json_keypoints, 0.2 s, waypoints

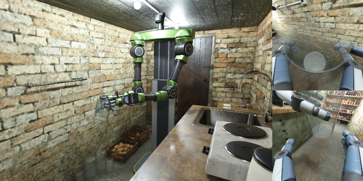R 498 -285 931, 89 43 -17, 46 -86 22, 126, tips 0 -75 146, 12 74 147, -12 74 147. L 563 -248 1006, 55 -81 -22, -84 -52 -19, 117, tips 0 68 146, 12 -67 148, -12 -65 147. Camera 1546 558 1326, -87 -47 -16, -47 88 -1
{"right": {"points": [391.2, -337.1, 951.6, 463.9, -222.6, 915.0, 531.1, -348.3, 946.9], "thumb": [0.0, -74.9, 145.6], "index": [11.5, 73.7, 146.7], "middle": [-11.5, 73.7, 146.7]}, "left": {"points": [497.3, -150.9, 1032.5, 505.9, -282.9, 992.6, 620.3, -212.3, 1018.9], "thumb": [0.0, 68.3, 146.4], "index": [11.5, -66.9, 147.7], "middle": [-11.5, -64.7, 147.4]}}

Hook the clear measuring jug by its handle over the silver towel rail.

{"right": {"points": [354.3, -336.6, 971.7, 444.4, -228.9, 967.5, 491.2, -366.6, 981.6], "index": [11.5, 73.6, 146.8], "middle": [-11.5, 73.6, 146.8]}, "left": {"points": [523.3, -160.7, 1075.7, 502.7, -284.9, 1027.7, 618.9, -247.6, 1037.4], "thumb": [0.0, 37.7, 150.5], "index": [11.5, -48.9, 151.7], "middle": [-11.5, -38.3, 150.3]}}
